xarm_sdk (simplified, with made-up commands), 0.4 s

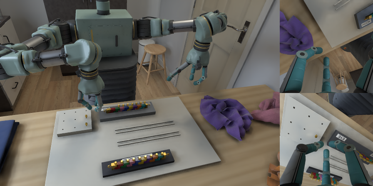R 432 -97 87, 0 0 -100, 2 100 0, 18, tips 0 -17 146, 15 8 146, -15 8 146. L 427 334 162, 0 0 -100, -1 -100 0, 86, tips 0 111 126, 18 -10 146, -18 -10 147. Base. Camera 987 -84 584, -75 24 -62, 26 96 6
right.set_servo_cartesian([431.6, -97.2, 87.2, 179.9, 0.2, 178.9])
right.set_gripper_position(108)
right.move_thumb(0.0, -17.0, 146.1)
right.move_index(14.7, 8.3, 146.3)
right.move_middle(-14.9, 8.5, 146.4)
left.set_servo_cartesian([426.9, 333.7, 162.3, 179.8, 0.0, -0.7])
left.set_gripper_position(514)
left.move_thumb(0.0, 111.3, 126.1)
left.move_index(18.1, -10.0, 146.5)
left.move_middle(-18.0, -10.4, 146.9)
base.move(0.0, 0.0, 0.0)

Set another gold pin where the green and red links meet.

right.set_servo_cartesian([434.1, -137.5, 70.9, 180.2, 0.1, 178.9])
right.move_thumb(0.0, -17.1, 146.1)
right.move_index(14.1, 8.2, 146.2)
right.move_middle(-14.4, 8.1, 146.4)
left.set_servo_cartesian([426.9, 334.1, 162.1, 179.8, 0.0, -0.7])
left.move_thumb(0.0, 112.6, 125.4)
left.move_index(19.0, -10.2, 146.7)
left.move_middle(-19.0, -10.4, 147.5)
base.move(0.0, 0.1, 0.0)
